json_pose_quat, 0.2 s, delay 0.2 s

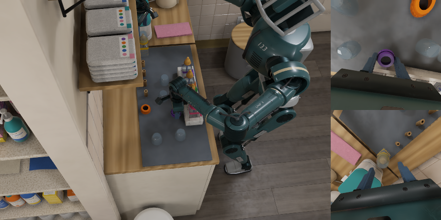R 615 -220 1084, 0 0 -100, 49 87 0, 66. L 484 176 940, 0 -1 -100, 1 -100 1, 48. Base. Camera 626 984 2290, -6 -52 -85, -100 9 1
{"right": {"position": [0.615, -0.220, 1.084], "rotation": [0.001, -0.252, -0.968, 0.001], "gripper": 0.066}, "left": {"position": [0.484, 0.176, 0.940], "rotation": [0.003, 1.000, 0.007, -0.001], "gripper": 0.048}, "base": [0.000, 0.000, 0.000]}

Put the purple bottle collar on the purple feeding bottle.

{"right": {"position": [0.615, -0.219, 1.084]}, "left": {"position": [0.481, 0.168, 1.007], "rotation": [0.003, 0.981, 0.193, -0.004], "gripper": 0.038}}
